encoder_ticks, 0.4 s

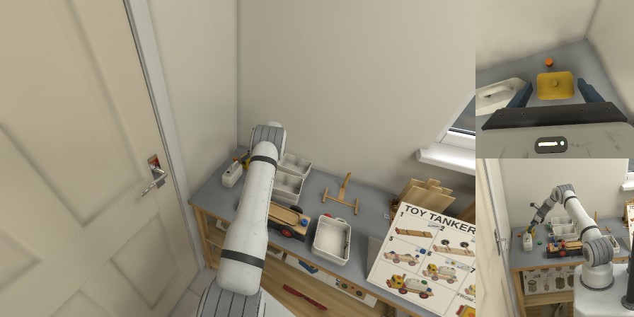R joints 66 64 62 53 46 82, 489 -646 841, 64 -4 -76, -6 -100 0, 92. Torso joints 491. Base. Head -51 39. Camera -22 84 1533, 49 -60 -63, -78 -63 0
2798,2780,2753,2646,2571,2984,92,491,0,0,2048,1469,2491

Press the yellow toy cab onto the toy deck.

2791,2813,2730,2657,2559,2978,92,491,0,0,2048,1469,2491
